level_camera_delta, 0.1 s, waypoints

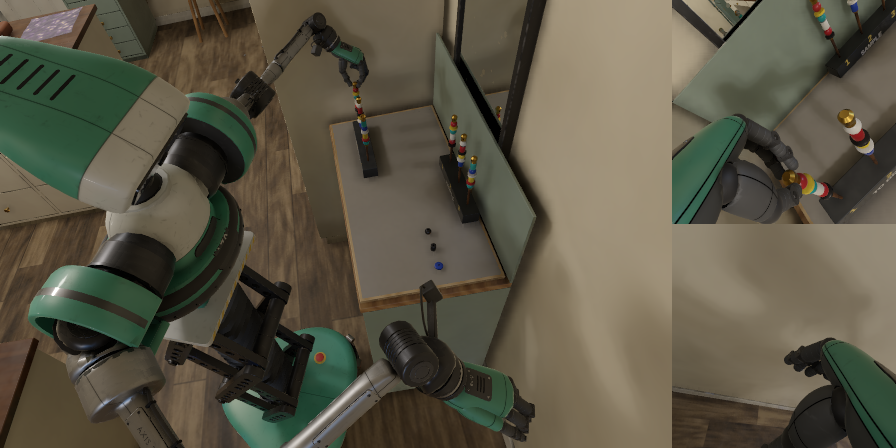R 118 707 183, 0 100 0, 97 0 -23, 96, tips 15 -12 123, 21 106 124, 4 106 125, -13 107 122, -28 104 102. L -59 826 1227, -1 100 0, -99 -1 12, 11, tips 17 -33 124, 24 -60 126, 6 -59 124, -10 -43 56, -22 -42 51. Base. Camera 1865, -11 78 61, 99 14 0

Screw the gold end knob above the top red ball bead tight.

R500500500 L500500498500434500505t500502500i500498500m500497500r500500500l500500500 B500500500
